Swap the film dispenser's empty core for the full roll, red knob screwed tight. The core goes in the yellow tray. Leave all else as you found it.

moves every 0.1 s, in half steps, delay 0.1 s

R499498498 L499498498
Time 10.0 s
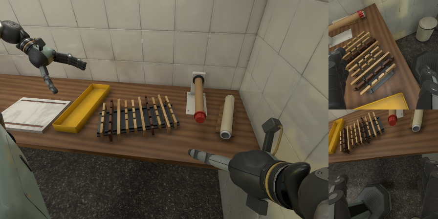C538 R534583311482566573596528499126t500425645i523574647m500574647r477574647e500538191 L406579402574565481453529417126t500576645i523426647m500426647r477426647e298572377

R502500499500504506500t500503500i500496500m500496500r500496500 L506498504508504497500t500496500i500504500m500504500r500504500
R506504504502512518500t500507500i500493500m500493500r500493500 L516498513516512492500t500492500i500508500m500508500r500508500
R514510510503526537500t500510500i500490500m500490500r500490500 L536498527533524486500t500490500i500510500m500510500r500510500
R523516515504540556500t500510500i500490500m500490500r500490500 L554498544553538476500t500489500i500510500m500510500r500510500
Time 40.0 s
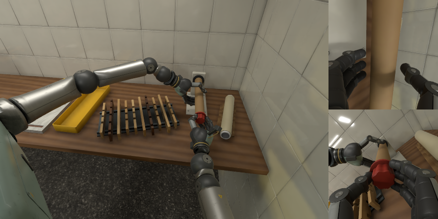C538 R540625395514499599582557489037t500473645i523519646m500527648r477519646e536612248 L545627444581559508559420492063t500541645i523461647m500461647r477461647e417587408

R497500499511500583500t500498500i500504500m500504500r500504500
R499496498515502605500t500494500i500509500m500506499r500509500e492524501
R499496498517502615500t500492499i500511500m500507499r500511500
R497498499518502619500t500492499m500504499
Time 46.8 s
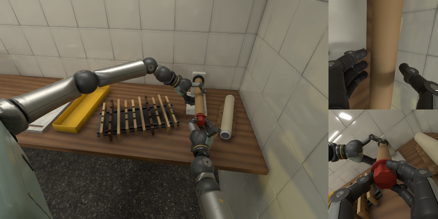C538 R539625389513500599585552489032t500478644i523514645m500527647r477515645e537611241 L545627444581558508559420492052t500536645i523466647m500466647r477466647e417587408

R487492417499502504500m500473491 L497498497500500500500t500488500i500512500m500512500r500512500
R483474423496504508500 Lt500498499i500501499m500501499r500501499
R478434463489510521500 Lt500486496i500507498m500506498r500505498
R473396508480516533500e518434515 Lt500473489i500513495m500513495r500512495
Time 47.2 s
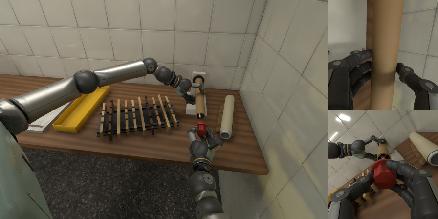C538 R536623373516503599582556485031t500478644i523513645m500527648r477515645e536605227 L545627444581559509559420492041t500531645i523472647m500472647r477473647e417587408

R474380533479520535500e526420554 Lt500468486i500518495m500518495r500516495
R476390539479520531500 Lm500518495
R478388540480520533500 Lt500469486i500520494m500520494r500518495
R480388537478520534500t500527488i500492497r500490497 Lt500469487
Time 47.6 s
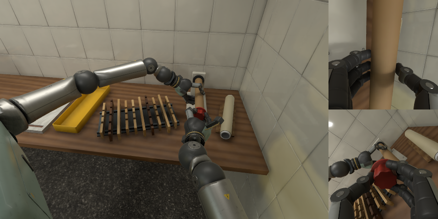C538 R531599380526523594562570466031t500478644i523513645m500527648r477515645e541588243 L545627444581559509559420492037t500527644i523472647m500473646r477474646e417587408

R482400532479518531500
R485426523483514523500
R490456514488510515500
R495480504
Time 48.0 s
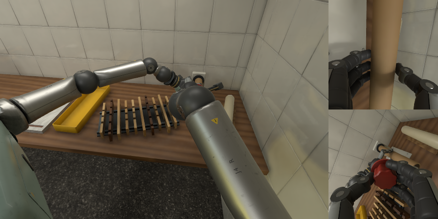C538 R528581387529540587543576451031t500478644i523513645m500527648r477516645e539571261 L545627444581558509559420492037t500527644i523473647m500473646r477474646e417587408

Rt500526489m500474491
hold
hold
hold
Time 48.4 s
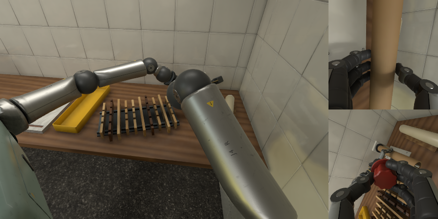C538 R528580387530541586541576449032t500478644i523513645m500527648r477516645e538570261 L545627444581558509559420492037t500527644i523472647m500473646r477474646e417587408

hold
R497500499
Rt500525489i500493497
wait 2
L494496483
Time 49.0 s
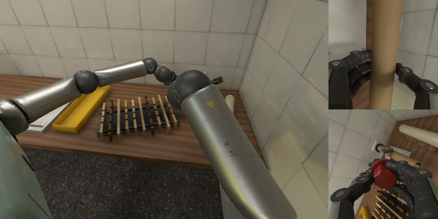C538 R528580387530541586541576449032t500478644i523514645m500527648r477516645e538570261 L545627444581558509559420492037t500527644i523473647m500473646r477474646e417587408

L491496465
L487498436
L486498409
L483498395
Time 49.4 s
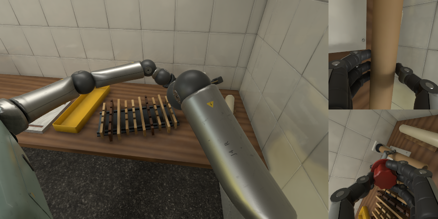C538 R528580387530541586541576449032t500478644i523514645m500527648r477516645e538570261 L543627431581558509559420491037t500527644i523473647m500473646r477474646e411590411

L483496389e482506509
Re500496500 L483498389e491504505
L482498387
L483500389
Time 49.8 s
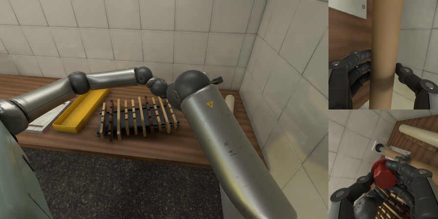C538 R528580387530541586541576449032t500478644i523514645m500527648r477516645e538569261 L539627408581558509559420492037t500527644i523473647m500473646r477474646e407592413

L483498389
R497498499 L483498389
L484498391
L484498391
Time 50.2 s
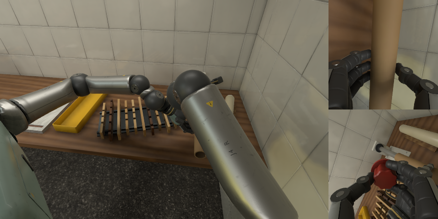C538 R528580387530541586541576449032t500478644i523514645m500527648r477516645e538569261 L536627384581558509559420491037t500527644i523473647m500473646r477474646e411593411

L483498389
L483498389
L482498387
L477498389
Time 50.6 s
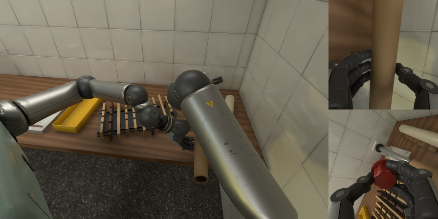C538 R528580387530541586541576449032t500478644i523514645m500527648r477516645e538569261 L533627361581558509559420491037t500527644i523473647m500473646r477474646e421593405

L465498398499502504500
L434496441502504512500e521462488
L401492492506506517500e482418520
R494498502500500500500 L382492533508506521500e440386539
